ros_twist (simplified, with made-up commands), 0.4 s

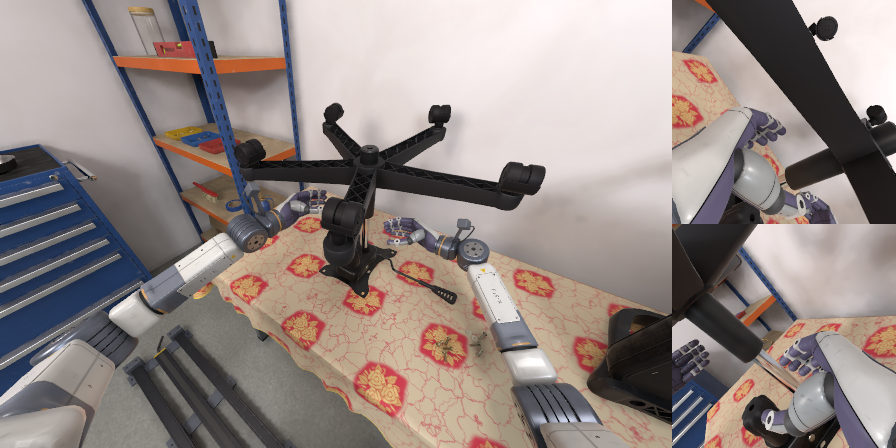R 674 -79 883, -8 97 -22, 99 9 7, 59, tips 15 11 125, 21 84 126, 4 85 125, -12 86 122, -27 88 109. L 662 119 986, 31 -95 -3, -95 -31 9, 83, tips 15 2 124, 21 -96 125, 4 -96 125, -12 -97 122, -28 -96 107. Base. Head 8 38. Camera 135 12 1326, 78 11 -62, 14 -99 0

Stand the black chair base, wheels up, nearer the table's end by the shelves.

right_twist: {linear: {x: 0.084, y: 0.001, z: 0.042}, angular: {x: 0.21, y: 0.03, z: -0.12}}
right_gripper: {position: 0.061}
right_thumb: {thumb_x: 0.000, thumb_y: 0.000, thumb_z: 0.000}
right_index: {index_x: 0.000, index_y: 0.000, index_z: 0.000}
right_middle: {middle_x: 0.000, middle_y: 0.000, middle_z: 0.000}
right_ring: {ring_x: 0.000, ring_y: 0.000, ring_z: 0.000}
right_little: {little_x: 0.000, little_y: 0.000, little_z: 0.000}
left_twist: {linear: {x: 0.041, y: -0.106, z: 0.012}, angular: {x: -0.04, y: -0.34, z: 0.04}}
left_gripper: {position: 0.083}
left_thumb: {thumb_x: 0.000, thumb_y: 0.000, thumb_z: 0.000}
left_index: {index_x: 0.000, index_y: 0.000, index_z: 0.000}
left_middle: {middle_x: 0.000, middle_y: 0.000, middle_z: 0.000}
left_ring: {ring_x: 0.000, ring_y: 0.000, ring_z: 0.000}
left_little: {little_x: 0.000, little_y: 0.000, little_z: 0.000}
cmd_vel: {linear: {x: 0.000, y: 0.000}, angular: {z: 0.000}}
head: {pan: 0.00, tilt: 0.00}
